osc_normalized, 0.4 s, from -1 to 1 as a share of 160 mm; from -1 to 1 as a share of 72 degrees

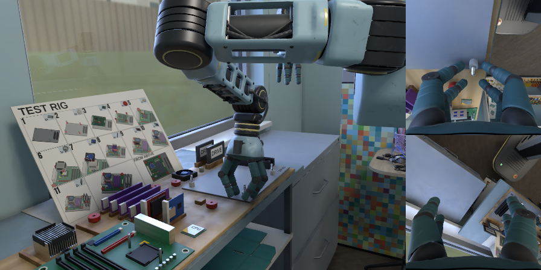R 409 -340 266, 0 0 -100, -55 83 0, 112, tips 19 -66 131, 19 66 131, -19 66 131, -19 -66 131. L 346 137 36, -1 25 -97, -100 -2 0, 28, tips 18 22 131, 19 -22 131, -19 -19 131, -19 19 131. Base. Camera -4 783 342, 56 -80 -22, -82 -56 -5

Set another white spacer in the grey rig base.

[0.013, 0.033, 0.014, 0.003, -0.006, 0.014, -0.77, 0.000, 0.075, 0.000, 0.000, -0.075, 0.000, 0.000, -0.075, 0.000, 0.000, 0.075, 0.000, 0.004, 0.000, 0.045, 0.000, 0.000, 0.000, 0.57, 0.000, 0.000, 0.000, 0.000, 0.018, 0.000, 0.000, 0.000, 0.000, 0.000, 0.000, 0.000, 0.000, 0.000, 0.000]
